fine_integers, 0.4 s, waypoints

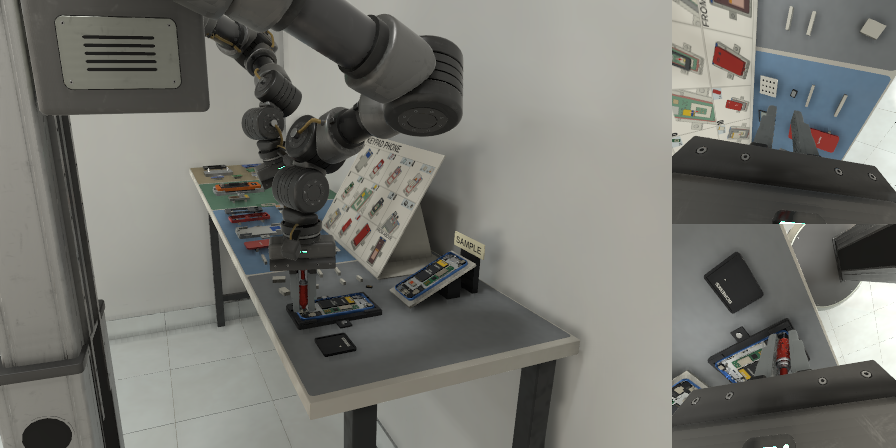R 277 11 42, 1 0 -100, -98 19 0, 15. L 338 348 133, 35 5 -94, -94 1 -35, 22. Base. Camera 106 -773 430, 27 92 -29, 96 -28 0
27712,1133,4213,-19962,24189,-25,1474,33802,34817,13274,-20051,20079,-3040,2213,0,0,0

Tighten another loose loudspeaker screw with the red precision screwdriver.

27721,1159,4202,-29299,11372,-141,41,33813,34801,13269,-20051,20084,-3038,2213,1,0,3
